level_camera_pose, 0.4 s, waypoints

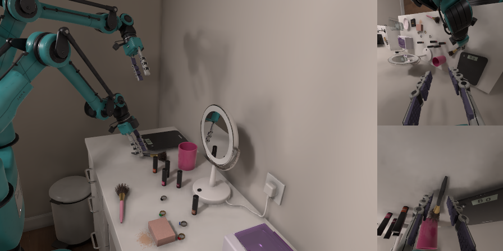R -172 664 1158, 46 89 -3, 23 -9 97, 38. L -182 330 1258, 40 78 -48, -60 62 51, 44. Camera 1457, 3 41 91, 100 -7 0
R457666540546589497523491597038 L455583565540578452440562551044

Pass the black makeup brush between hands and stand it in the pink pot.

R458668540545589498524491597038 L454583565
